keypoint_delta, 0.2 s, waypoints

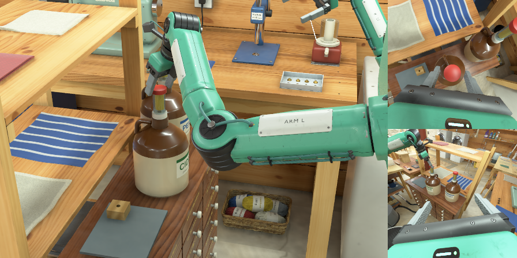R 315 491 1693, -89 36 -26, -37 -28 88, 110. L -94 612 1367, -32 90 31, 71 1 70, 62. Base. Camera 928, 0 48 88, 100 0 0

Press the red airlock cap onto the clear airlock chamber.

R500500500500500500500500500 L502488499498501499498500499 B500500500
